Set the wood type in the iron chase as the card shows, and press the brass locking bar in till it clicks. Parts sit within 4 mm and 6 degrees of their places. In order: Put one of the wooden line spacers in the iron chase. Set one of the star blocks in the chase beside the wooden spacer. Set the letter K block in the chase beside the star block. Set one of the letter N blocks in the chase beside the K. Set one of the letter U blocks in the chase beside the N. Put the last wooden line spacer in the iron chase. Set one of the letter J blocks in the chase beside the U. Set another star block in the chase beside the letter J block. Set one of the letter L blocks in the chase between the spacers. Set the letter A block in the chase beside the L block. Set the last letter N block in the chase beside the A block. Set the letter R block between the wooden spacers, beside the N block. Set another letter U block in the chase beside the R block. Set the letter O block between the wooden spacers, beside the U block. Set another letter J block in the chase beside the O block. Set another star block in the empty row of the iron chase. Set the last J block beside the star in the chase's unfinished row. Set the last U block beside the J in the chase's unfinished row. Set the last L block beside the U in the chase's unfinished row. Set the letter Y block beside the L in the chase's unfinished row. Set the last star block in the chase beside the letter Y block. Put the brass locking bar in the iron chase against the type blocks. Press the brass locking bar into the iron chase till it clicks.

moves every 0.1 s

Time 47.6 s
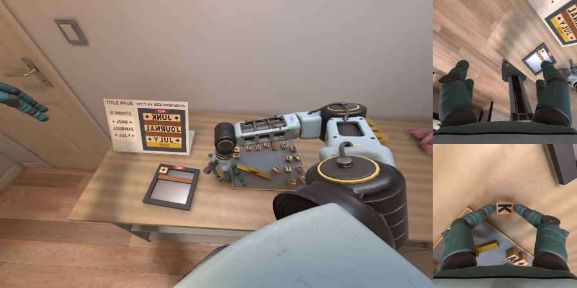C550 R503642332500600500430500571032t519476631i519524631m481594614r481406614e577568326 L387553310500600500581500559112t519566631i519434631m481434631r481566631e401511235 E464550

Rt500506500i500495500
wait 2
Rt500502500i500497500
Rt500503500i500495500
Rt500504499i500493499
Rt500505499i500492498
Rt500506498i500491497
hold
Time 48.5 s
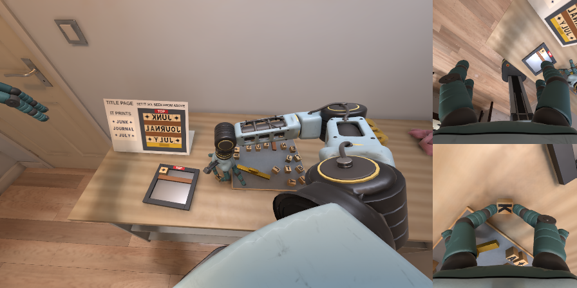C550 R503642332500600500430500571022t519481632i519519632m481594614r481406614e577568326 L387553310500600500581500559112t519566631i519434631m481434631r481566631e401511235 E464550

Rt499506497
hold
hold
hold
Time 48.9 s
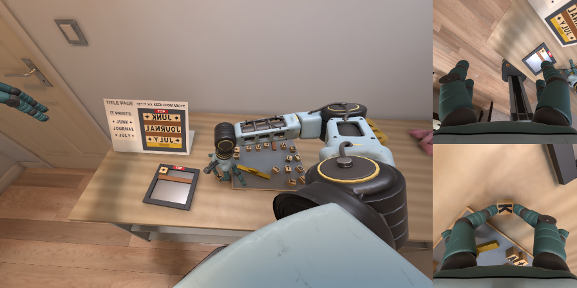C550 R503642332500600500430500571022t518482630i519520632m481594614r481406614e577568326 L387553310500600500581500559112t519566631i519434631m481434631r481566631e401511235 E464550

R500490499
R498481499500498500500
R489472499500489500500
R478471500500476500500
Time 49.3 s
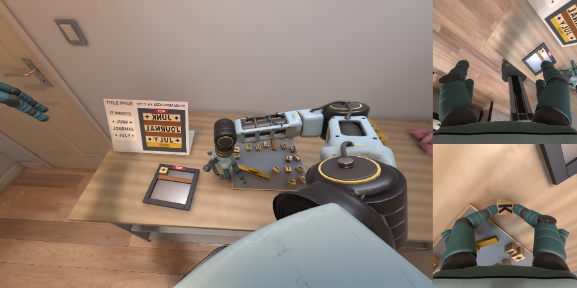C550 R501636332500600500427500568022t518482630i519520632m481594614r481406614e577566326 L387553310500600500581500559112t519566631i519434631m481434631r481566631e401511235 E464550

R465479501500463500500
R456489502500453499500
R451496501500448500500
R450499501500446500500
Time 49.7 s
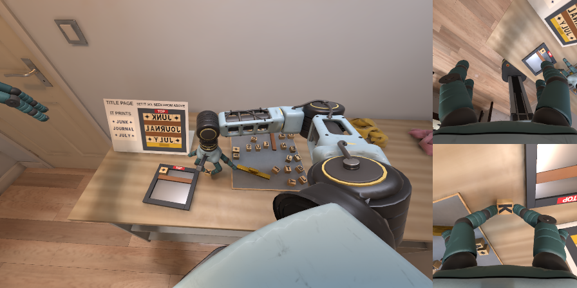C550 R488631333500600500403500524022t518482630i519520632m481594614r481406614e564570331 L387553310500600500581500559112t519566631i519434631m481434631r481566631e401511235 E464550

R450500501500445500500
R450500501501445501500e449502509
R449499501501445501500
R450499501501445501500
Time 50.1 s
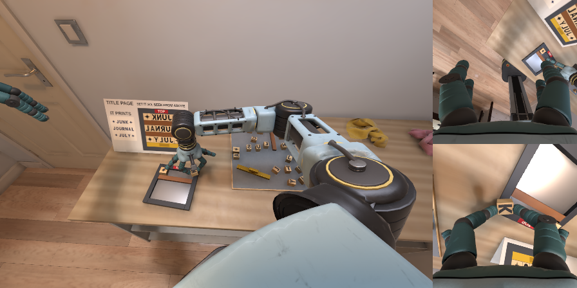C550 R473632333501600499405500467022t518482630i519520632m481594614r481406614e547572334 L387553310500600500581500559112t519566631i519434631m481434631r481566631e401511235 E464550

R450500502501445501500
R451500502501446501500
R454500501500450501500
R460499501500457501500
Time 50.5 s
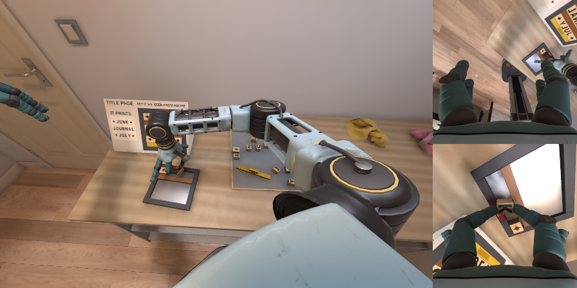C550 R456632334501600499445500416022t518482630i519520632m481594614r481406614e530571334 L387553309500600500581500559112t519566631i519434631m481434631r481566631e401511235 E464550

R469500500501467501500
R479500501501476502500
R488500500501486501500
hold
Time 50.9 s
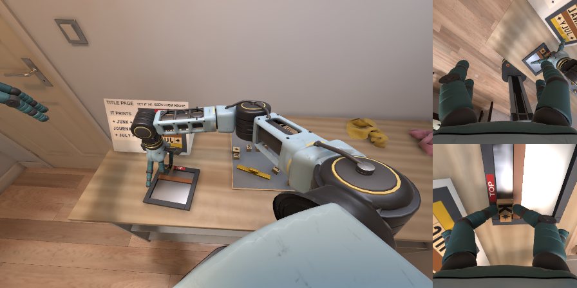C550 R445632335501600499483500402022t518482630i519520632m481594614r481406614e521571332 L387553309500600500581500559112t519566631i519434631m481434631r481566631e402511235 E464550

hold
hold
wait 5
R502500500
hold
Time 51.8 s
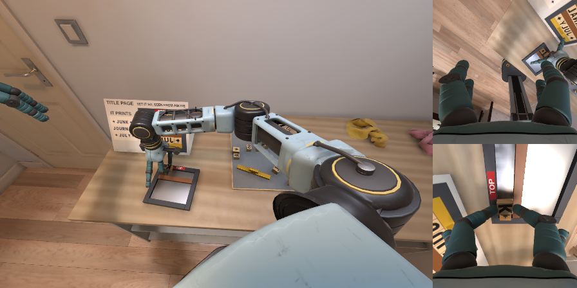C550 R444632335500600500484500401022t518482630i519520632m481594614r481406614e521570332 L387553309500600500581500559112t519566631i519434631m481434631r481566631e401511235 E464550

R502500500
hold
hold
R500504499500502500500
R498509499500504500500
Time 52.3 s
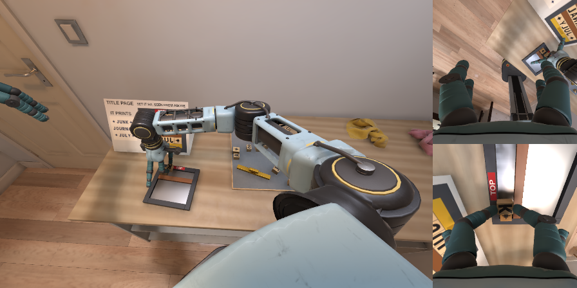C550 R445632335500600500484500401022t518482630i519520632m481594614r481406614e521571332 L387553309500600500581500559112t519566631i519434631m481434631r481566631e401511235 E464550

R498514499500504501500
R499515499
R500514499
R500511499
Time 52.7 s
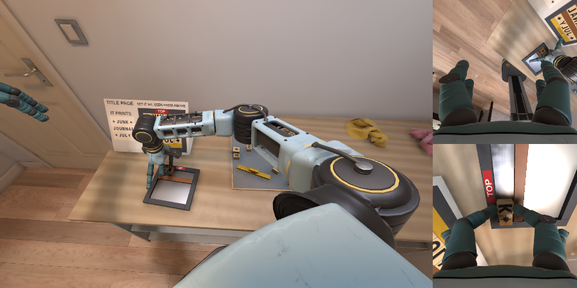C550 R444637335500600500480500402022t518482630i519520632m481594614r481406614e520573331 L387553309500600500581500559112t519566631i519434631m481434631r481566631e401511235 E464550

R499507499
R498504499
hold
hold
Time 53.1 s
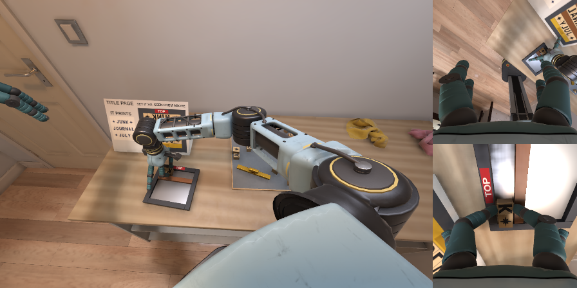C550 R443640335500600500480500402022t518482630i519520632m481594614r481406614e519574330 L387553309500600500581500559112t519566631i519434631m481434631r481566631e401511235 E464550

hold
Rt500495500i500504500
Rt500491500i500506500
Rt500488500i500508500
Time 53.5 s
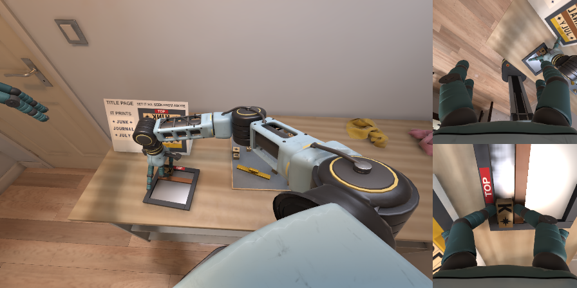C550 R443640335500600500480500402026t518479630i519521632m481594614r481406614e519574330 L387553309500600500581500559112t519566631i519434631m481434631r481566631e401511235 E464550

Rt500495500i500504500
Rt501502501i500500499
hold
Ri500498500
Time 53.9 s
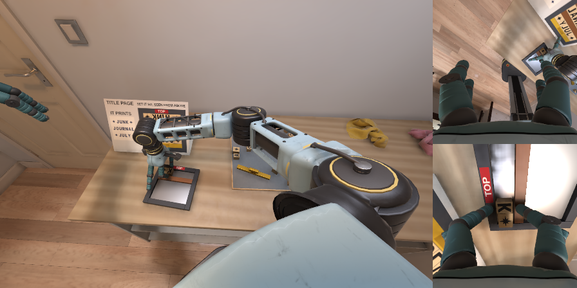C550 R443640335500600500480500402035t518474631i519525631m481594614r481406614e519574330 L387553309500600500581500559112t519566631i519434631m481434631r481566631e401511235 E464550

Ri500499500
Rt500501500
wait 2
R501489500
R504480501500501500500e502489505
R520477505500506500500
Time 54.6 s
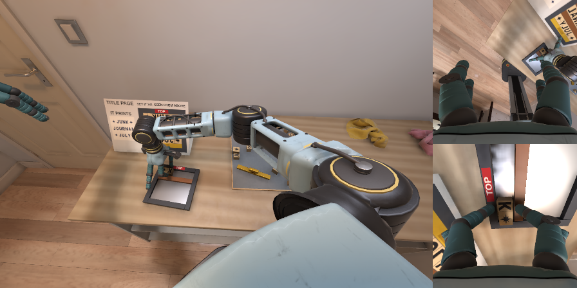C550 R443637335500600500480500402032t519476631i519524631m481594614r481406614e520572331 L387553309500600500581500559112t519566631i519434631m481434631r481566631e402511235 E464550

R539482510500511500500
R555490516500516500500
R564496519500518499500
R568499520499519499500
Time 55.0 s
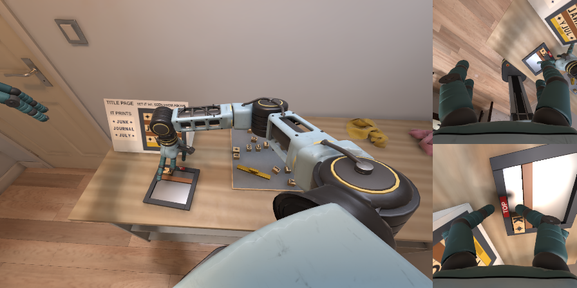C550 R459632340499600501464500407032t519476631i519524631m481594614r481406614e536570335 L387553309500600500581500559112t519566631i519434631m481434631r481566631e401511235 E464550

R569499520499520499500
R569500520499520499500
R568500520500520499500
R568501520500520499500
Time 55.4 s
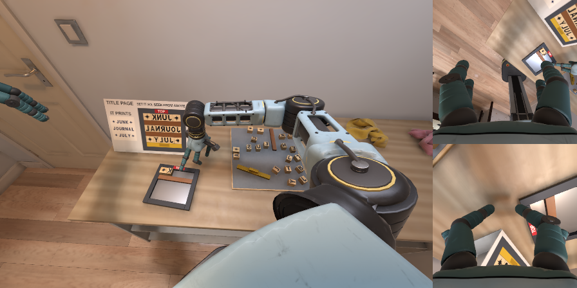C550 R482632347499600500444500417032t519476631i519524631m481594614r481406614e558568334 L387553309500600500581500559112t519566631i519434631m481434631r481566631e401511235 E464550

R568500522500520499500e552484485
R567500523499519499500e548481483
R567500524499519499500
R566500524500519499500
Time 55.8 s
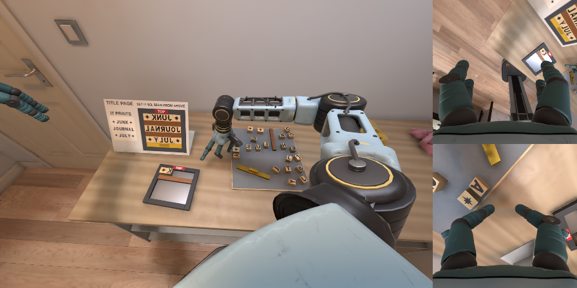C550 R505633355499600500426499433032t519476631i519524631m481594614r481406614e575562328 L387553310500600500581500559112t519566631i519434631m481434631r481566631e401511235 E464550

R565499525500520499500
R565499526500520500500
R564499526500520500500
R564500528500519499500
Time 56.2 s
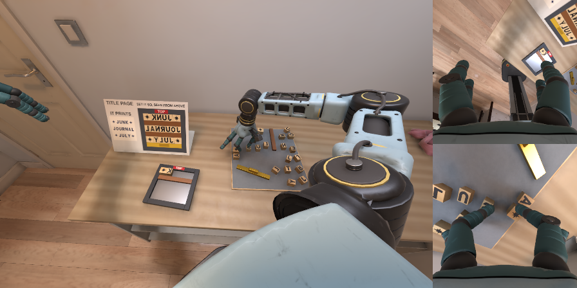C550 R528633364499600499412499452032t519476631i519524631m481594614r481406614e587556320 L387553310500600500581500559112t519566631i519434631m481434631r481566631e401511235 E464550

R564500529500519499500
R563500529500519499500
R563499530501520499500
R563499530501520499500
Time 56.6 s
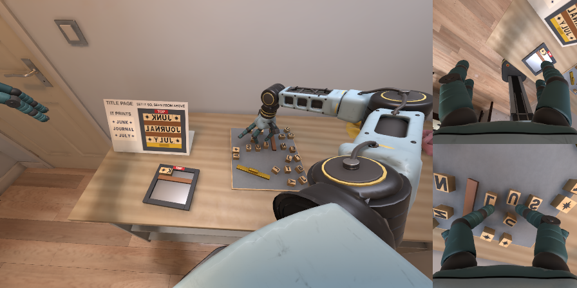C550 R547633374499600499404499471032t519476631i519524631m481594614r481406614e592553316 L387553310500600500581500559112t519566631i519434631m481434631r481566631e401512235 E464550

R562499530501519499500
R558499528501518500500
R552499524501516499500
R541499519501513499500
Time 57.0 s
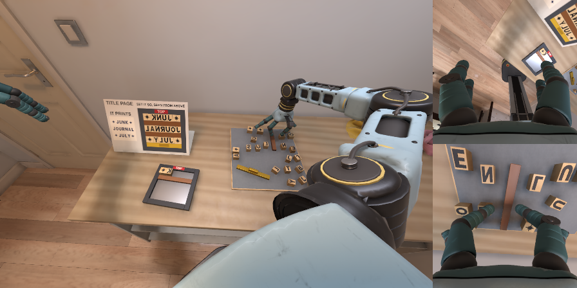C550 R568633384499600499400499493032t519476631i519524631m481594614r481406614e592553316 L386553310500600500581500559112t519566631i519434631m481434631r481566631e401511235 E464550

R529499514501509499500
R516499507
hold
R502499500500501499500
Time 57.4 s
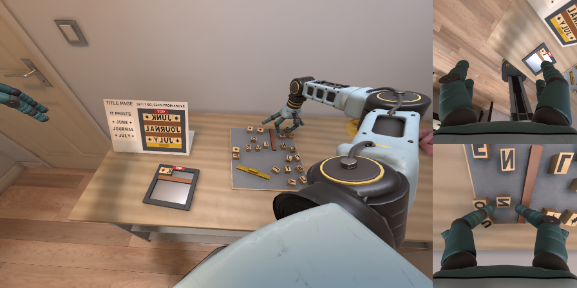C550 R578633389499600500400499504032t519476631i519524631m481594614r481406614e590554317 L386553310500600500581500559112t519566631i519434631m481434631r481566631e401512235 E464550

R500499499
hold
hold
hold
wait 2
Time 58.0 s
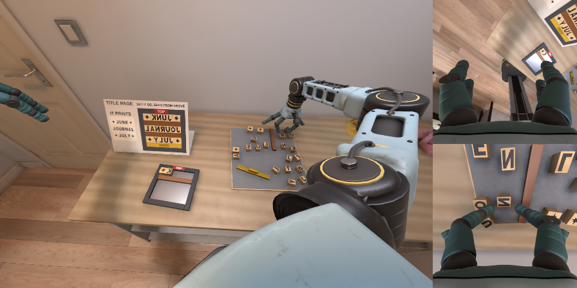C550 R578633389500600499400500504032t519476631i519524631m481594614r481406614e590554317 L386553310500600500581500559112t519566631i519434631m481434631r481566631e401512235 E464550

R499498498
hold
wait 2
R499507498
R499514497501499500500
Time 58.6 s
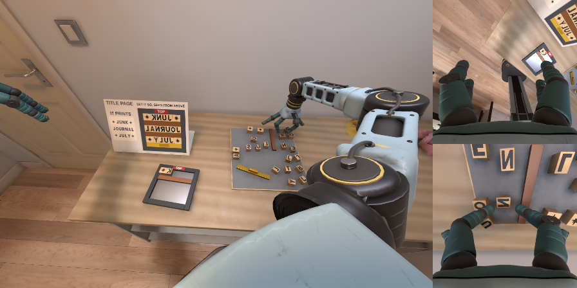C550 R577634389500600500400500504032t519476631i519524631m481594614r481406614e590554317 L386553310500600500581500559112t519566631i519434631m481434631r481566631e401512235 E464550

R499518497
R499516498
R499510498500499500500
hold
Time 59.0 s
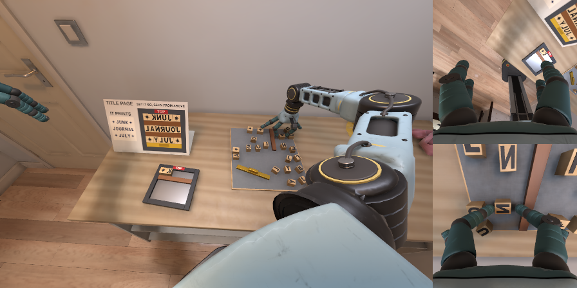C550 R577640389500600500400500503032t519476631i519524631m481594614r481406614e589556318 L386553310500600500581500559112t519566631i519434631m481434631r481566631e401512235 E464550

hold
hold
Rt500506500i500494500
R500499499
hold
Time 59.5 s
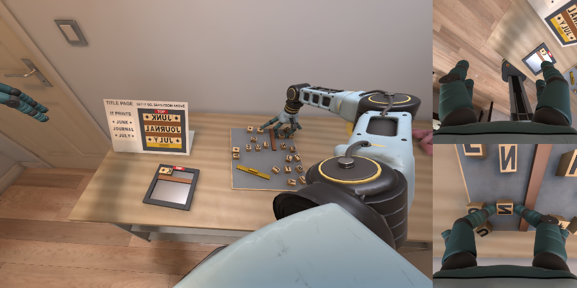C550 R577640389500600500400500503025t519480631i519521631m481594614r481406614e589556318 L386553310500600500581500559112t519566631i519434631m481434631r481566631e401511235 E464550

Ri500497500
Rt500503499i500495499
Rt500504499i500493499
Rt500505499i500492498
Rt500505498i500491497
Rt500506498i500490497
hold
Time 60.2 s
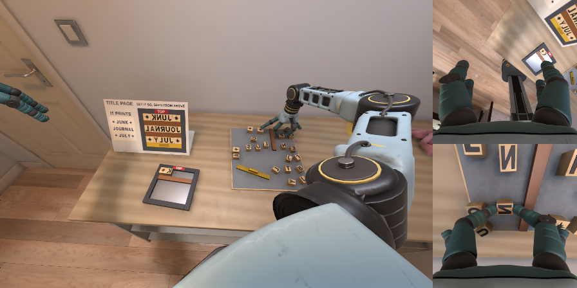C550 R577640389500600500400500503022t519481631i519519632m481594614r481406614e589556318 L386553310500600500581500559112t519566631i519434631m481434631r481566631e401512235 E464550

hold
R500489498
R498479497500501500500
R485472492500506500500
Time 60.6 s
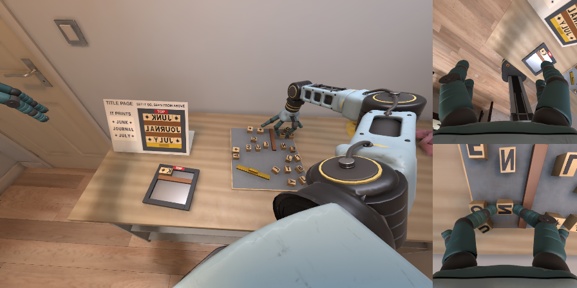C550 R577636388500600500400500504022t519481631i519519632m481594614r481406614e590555317 L386553309500600500581500559112t519566631i519434631m481434631r481566631e401511235 E464550

R469473485500513500500
R453482477500519500500
R443491472500523500500
R438497469500525501500
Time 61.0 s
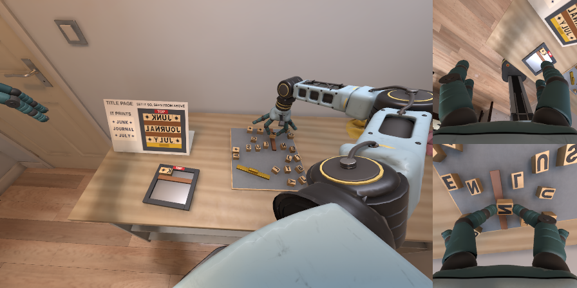C550 R561630381501600500403501526022t519481631i519519632m481594614r481406614e593552315 L386553310500600500581500559112t519566631i519434631m481434631r481566631e401512235 E464550

R436500468500526501500
R436501468499526501500
R435501468499526501500
R435500468499526501500
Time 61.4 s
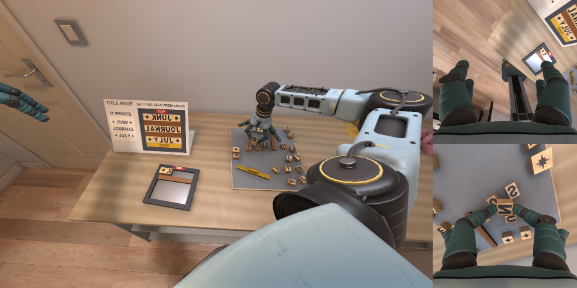C550 R539631371501600500416500554022t519481631i519519632m481594614r481406614e591554317 L386553310500600500581500559112t519566631i519434631m481434631r481566631e401512235 E464550

R435500468500526501500e481511518
R435500468500526501500
R436500469500526501500
R437500468500526500500
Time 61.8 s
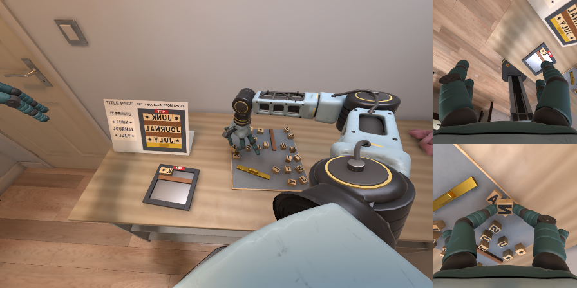C550 R517631360500600500437500578022t519481631i519519632m481594614r481406614e583558323 L387553310500600500581500559112t519566631i519434631m481434631r481566631e401511235 E464550

R437500468500526500500
R436500468500526501500
R436500469500526501500
R436500469500526501500
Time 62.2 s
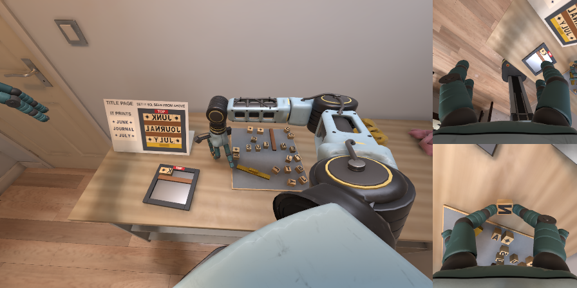C550 R495631350501600500464500593022t519481631i519519632m481594614r481406614e570564330 L387553310500600500581501559112t519566631i519434631m481434631r481566631e401511235 E464550

R436500468500526501500e446516515
R436500468500526501500
R437500469500526501500
R442500471500524501500
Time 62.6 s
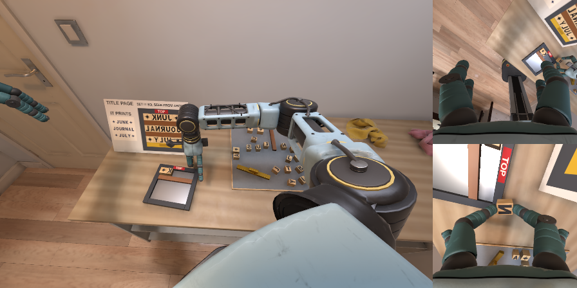C550 R476632341500600500491500600022t519481631i519519632m481594614r481406614e552570334 L387553310500600500581500559112t519566631i519434631m481434631r481566631e401511235 E464550

R448500473500522500500
R459500478501517500500
R470500484501512501500
R484500491500507501500
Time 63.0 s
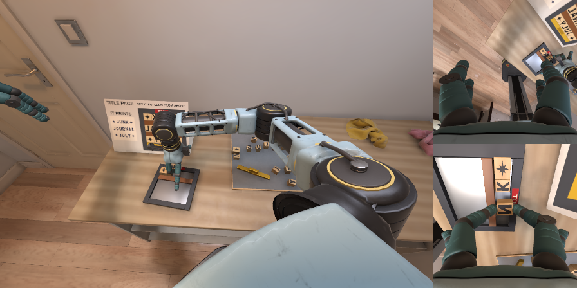C550 R459632333501600500514500599022t519481631i519519632m481594614r481406614e536574334 L387553309500600500581500559112t519566631i519434631m481434631r481566631e402511235 E464550

R493500496500503501500
hold
hold
R501499499
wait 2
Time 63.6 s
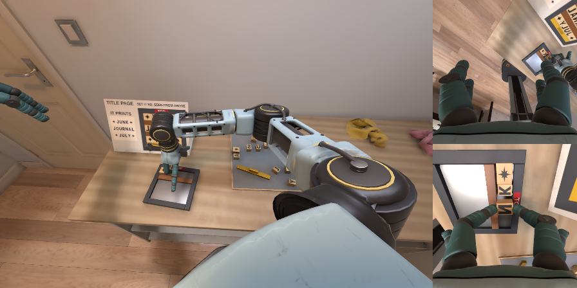C550 R458632332500600500516500599022t519481631i519519632m481594614r481406614e535574333 L387553309500600500581500559112t519566631i519434631m481434631r481566631e401511235 E464550

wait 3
R501500500
hold
hold
R501500499
hold
hold
R501505499
R501510498
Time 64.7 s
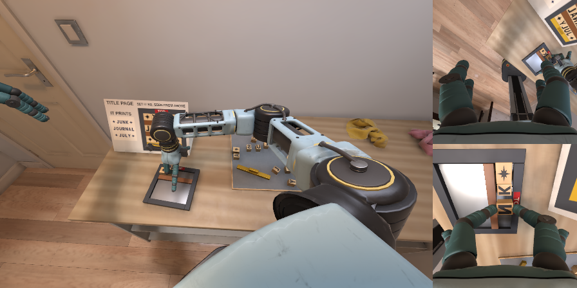C550 R458632332500600500516500599022t519481631i519519632m481594614r481406614e535575333 L387553309500600500581500559112t519566631i519434631m481434631r481566631e401511235 E464550

R501514498
R501515499
R501514499
R500511499
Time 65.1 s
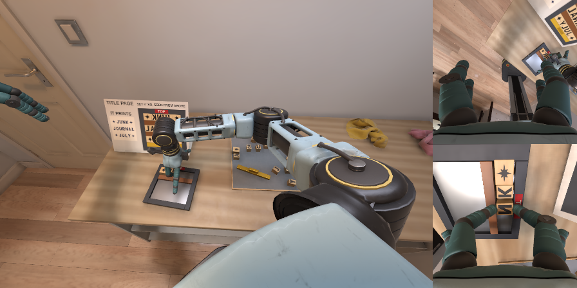C550 R458638332500600500516500599022t519481631i519519632m481594614r481406614e535577333 L387553309500600500581500559112t519566631i519434631m481434631r481566631e401511235 E464550

R499507500
R497503500
hold
R498500499
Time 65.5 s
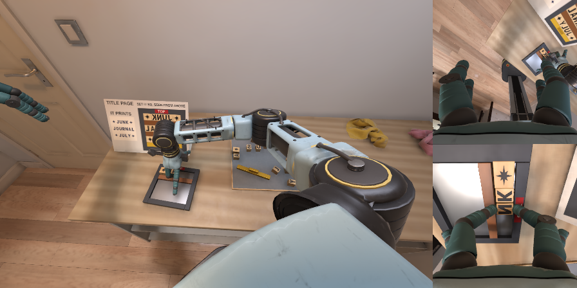C550 R458640332500600500516500599022t519481631i519519632m481594614r481406614e534577332 L387553309500600500581500559112t519566631i519434631m481434631r481566631e401511235 E464550

hold
hold
hold
Rt500491500i500508500
Rt500488500i500507500
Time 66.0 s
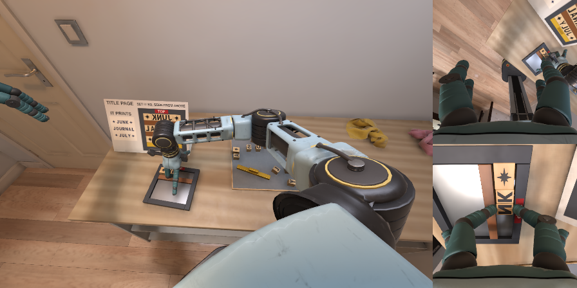C550 R457640332500600500516500599024t519480631i519520632m481594614r481406614e534577332 L387553309500600500581500559112t519566631i519434631m481434631r481566631e401511235 E464550

Rt500489499
Rt500497500
Rt500503500i500500499
Rt500505501i500499500
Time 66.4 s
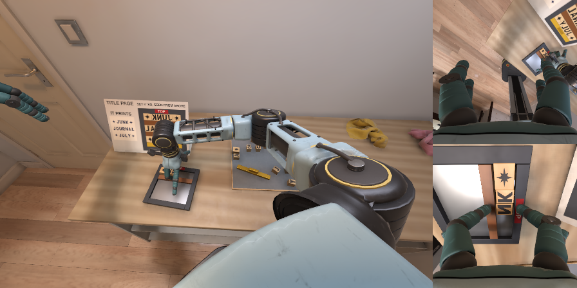C550 R457640332500600500516500599038t519471631i519526631m481594614r481406614e534577332 L387553309500600500581500559112t519566631i519434631m481434631r481566631e401511235 E464550

Rt500504500
Ri500499500
hold
Rt500501500
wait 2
R501490499
